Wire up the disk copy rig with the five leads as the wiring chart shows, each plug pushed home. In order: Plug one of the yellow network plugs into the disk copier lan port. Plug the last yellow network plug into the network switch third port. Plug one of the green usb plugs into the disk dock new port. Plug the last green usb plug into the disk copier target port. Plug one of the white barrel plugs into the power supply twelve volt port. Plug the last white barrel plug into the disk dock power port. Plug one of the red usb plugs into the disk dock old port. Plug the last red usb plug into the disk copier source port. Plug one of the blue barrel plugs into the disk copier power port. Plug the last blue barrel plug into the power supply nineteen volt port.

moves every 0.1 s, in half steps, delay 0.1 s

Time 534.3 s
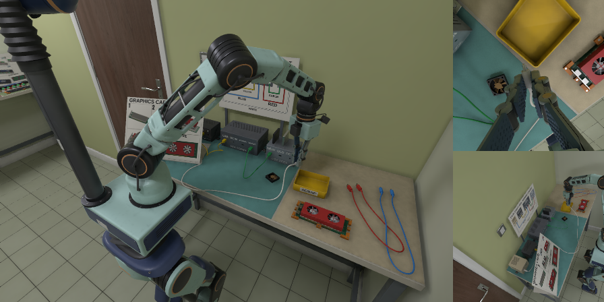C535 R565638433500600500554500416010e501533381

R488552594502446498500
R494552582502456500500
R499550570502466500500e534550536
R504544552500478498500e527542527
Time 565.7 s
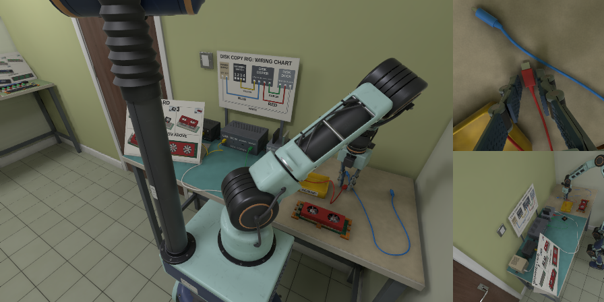C535 R618666426508599506567500426024e579543360

R500506500
hold
R500504500500500500476
hold
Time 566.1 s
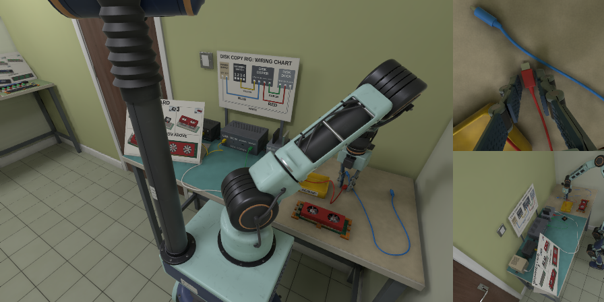C535 R618667426508599507567500426024e579543361

hold
hold
hold
hold
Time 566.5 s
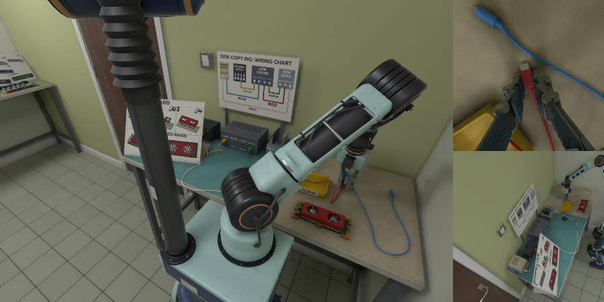C535 R618667426508599507567500426015e579543361

hold
hold
R500490498
R500474500
R498452502
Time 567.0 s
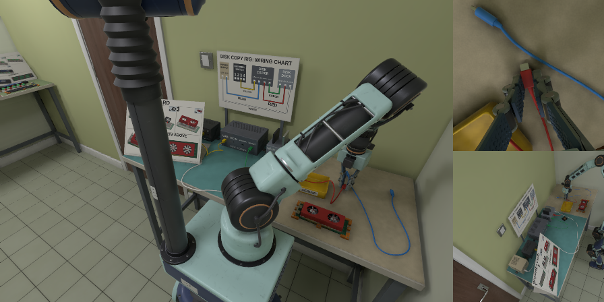C535 R618665426508599507567500426015e579543360

R500434502
R500412500
R500396500500500500500
R496388502500498500500e467458474
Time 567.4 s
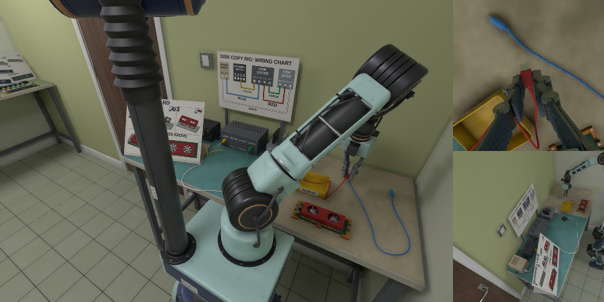C535 R618649426508599507567500426015e574536357

R490394506e467464478
R473408515500498500500e464466490
R457426524500496500500
R438452533500494500500
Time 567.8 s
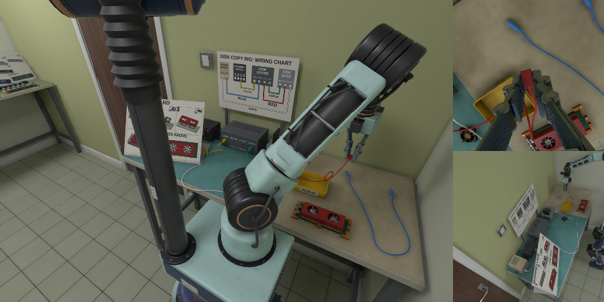C535 R614628429509599508568500427015e566527353

R420470542502494500500
R405486552502494498500
R395494557502494500500
R393500557502492500500e473488525
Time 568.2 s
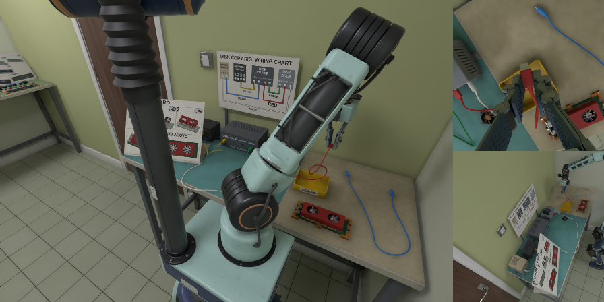C535 R596622438509599509572500430015e557521356

R391502557502492500500e475492525
R393500555502492500500e475494529
R391500557502492500500e474496533
R393500557502492500500e476500537
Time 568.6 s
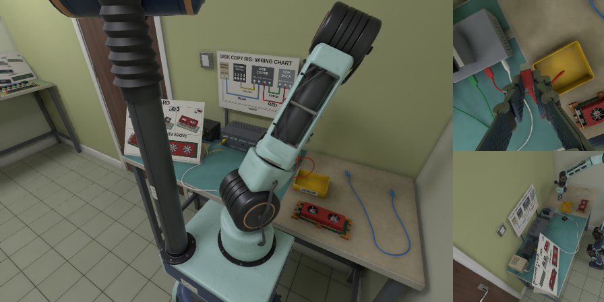C535 R572622450510599511576500435015e551519362

R391500559504492500500e476502541
R391500557504492500500e476506543
R389500557502492500500e476508547
R391500557502494500500e476512551
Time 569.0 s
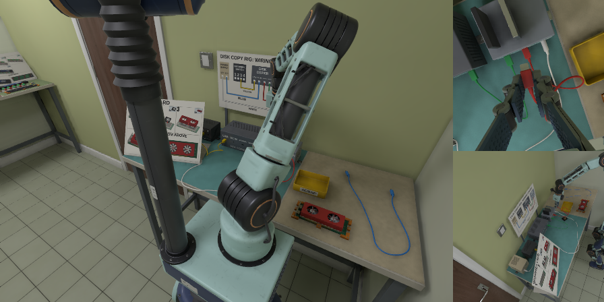C535 R549622463510599513579500439015e545519371

R395500557504494498500e476516551
R395502557504492498500
R395502555504492500500
R405508552502492500500
